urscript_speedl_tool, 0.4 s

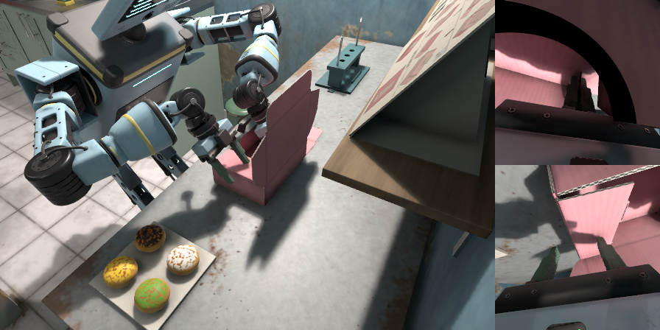R -47 567 606, 53 82 -23, 53 -10 84, 66. L 104 639 775, 57 80 -21, 35 -1 94, 2. Camera 657, -2 67 74, 100 3 0

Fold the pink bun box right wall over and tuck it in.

speedl(in_tool([0.063, -0.019, 0.088, 0.22, -0.03, -0.06]), a=5) # right
rq_move(195) # right
speedl(in_tool([0.000, 0.000, 0.000, 0.00, 0.00, 0.00]), a=5) # left
rq_move(255) # left
